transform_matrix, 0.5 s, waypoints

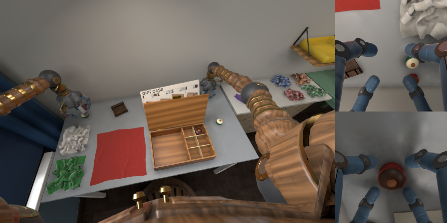R 808 -482 28, 0 0 -100, -70 71 0, 70, tips 0 -45 179, 44 0 179, 0 45 179, -44 0 179. L 696 450 187, 0 0 -100, -69 72 1, 70, tips 0 45 179, 44 0 179, 0 -45 178, -45 0 179. Base. Camera 109 -13 910, 55 -11 -83, -19 -98 0
right matrix: -0.714 -0.700 0.002 0.808 -0.700 0.714 0.001 -0.482 -0.002 0.000 -1.000 0.028; gripper: 0.070; thumb: 0.000 -0.045 0.179; index: 0.044 0.000 0.179; middle: 0.000 0.045 0.179; ring: -0.044 0.000 0.179
left matrix: -0.721 -0.693 -0.004 0.696 -0.693 0.721 0.005 0.450 0.000 0.006 -1.000 0.187; gripper: 0.070; thumb: 0.000 0.045 0.179; index: 0.044 0.000 0.179; middle: 0.000 -0.045 0.178; ring: -0.045 0.000 0.179
base: 0.000 0.000 0.000

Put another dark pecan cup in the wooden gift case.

right matrix: -0.714 -0.700 0.002 0.808 -0.700 0.714 0.001 -0.482 -0.002 -0.001 -1.000 0.028; gripper: 0.051; thumb: 0.000 -0.034 0.179; index: 0.035 0.000 0.179; middle: 0.000 0.035 0.179; ring: -0.035 0.000 0.179
left matrix: -0.721 -0.693 -0.004 0.696 -0.693 0.721 0.005 0.449 -0.001 0.007 -1.000 0.187; index: 0.045 0.000 0.179
